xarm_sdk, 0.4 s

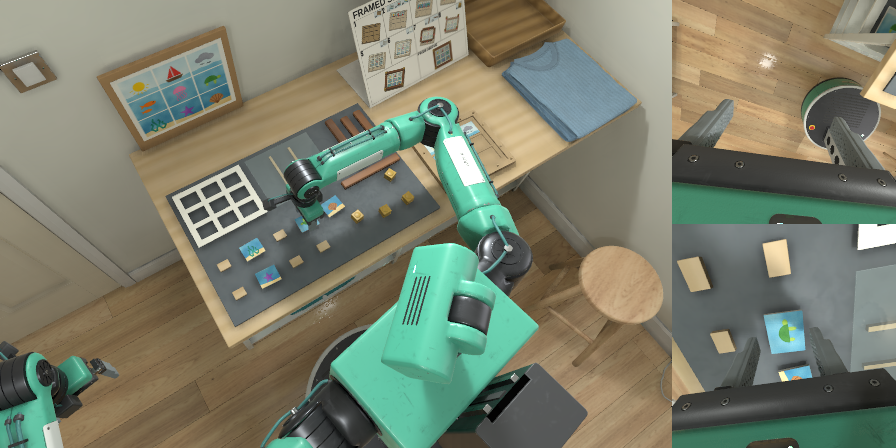R 511 -85 54, 0 -1 -100, 99 -16 1, 57. L 423 523 266, 0 0 -100, 0 -100 0, 110. Base. Camera 75 247 1188, 29 -30 -91, -67 -74 3
right.set_servo_cartesian([510.9, -85.1, 53.9, 179.7, 0.4, 80.5])
right.set_gripper_position(438)
left.set_servo_cartesian([423.2, 522.7, 266.0, 179.9, 0.1, 0.0])
left.set_gripper_position(850)
base.move(0.0, 0.0, 0.0)

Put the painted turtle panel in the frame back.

right.set_servo_cartesian([510.5, -86.7, 54.1, 179.7, 0.4, 80.5])
left.set_servo_cartesian([423.1, 522.6, 266.1, 179.9, 0.1, 0.0])
